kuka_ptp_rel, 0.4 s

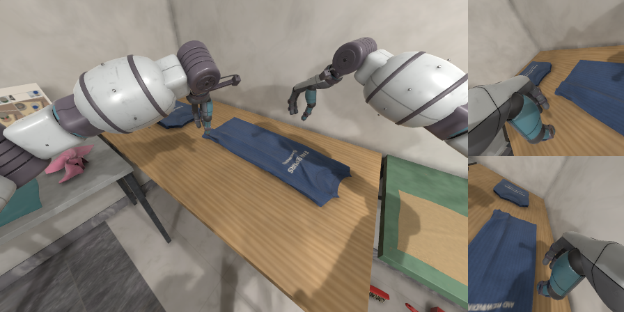R joints 110 54 -57 91 73 -73 10, 869 -326 181, 2 -2 -100, 92 38 2, 41, tips 21 28 153, 30 89 155, 6 89 155. L joints 118 33 -71 106 48 -104 83, 799 71 172, 2 0 -100, -93 -36 -2, 40, tips 22 -28 153, 29 -88 155, 6 -89 155. Torso joints 292. Base. Head -4 40. Camera 259 -6 471, 76 -5 -64, -7 -100 0

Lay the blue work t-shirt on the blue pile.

R: PTP_REL {A1 -0.30, A2 -3.52, A3 -0.33, A4 -5.63, A5 2.40, A6 1.78, A7 -9.03}
R: GRIP(41.0)
L: PTP_REL {A1 6.20, A2 -5.74, A3 -9.34, A4 -3.14, A5 4.14, A6 -0.49, A7 12.28}
L: GRIP(40.7)
